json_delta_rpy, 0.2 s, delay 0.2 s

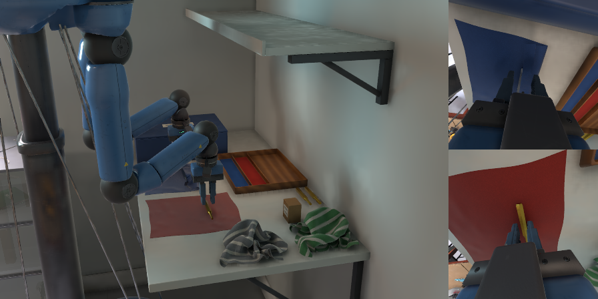R 351 -77 38, 0 0 -100, 100 -8 0, 19. L 342 254 62, 0 0 -100, 100 -8 0, 39. Base. Camera 9 -1374 709, 28 90 -35, 95 -30 -1

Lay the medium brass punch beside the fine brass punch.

{"right": {"position": {"x": 14.5, "y": -0.2, "z": 7.4}, "rotation": {"roll": -0.3, "pitch": -0.6, "yaw": 0.0}}}
